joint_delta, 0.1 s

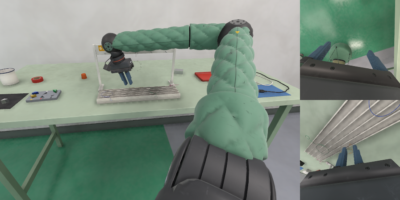R joints 4 105 -5 110 96 -99 97, 547 -692 67, -21 -21 -96, 96 17 -24, 19. L joints 104 23 -85 103 105 -97 82, 678 -72 161, 0 0 -100, 0 -100 0, 110. Torso joints 464. Camera 102 -84 406, 39 -76 -52, -89 -46 1

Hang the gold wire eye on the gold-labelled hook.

R580489423518475538437495 L500501500500500500500500
